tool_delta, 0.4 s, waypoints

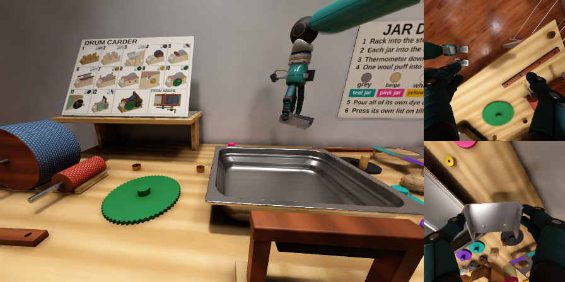R 264 63 513, -1 100 2, 64 -1 77, 93, tips 0 -57 146, 12 53 146, -12 53 146. L -299 57 64, -14 99 -7, -74 -6 67, 114, tips 0 66 146, 12 -65 146, -12 -65 146. Base. Head -46 17. Camera 1081, 0 30 96, 100 0 0

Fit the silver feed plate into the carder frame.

R505446482500499466485t500538496i500469498m500472498 L500500500500500500501t500500500i500499500m500499500 B500500500
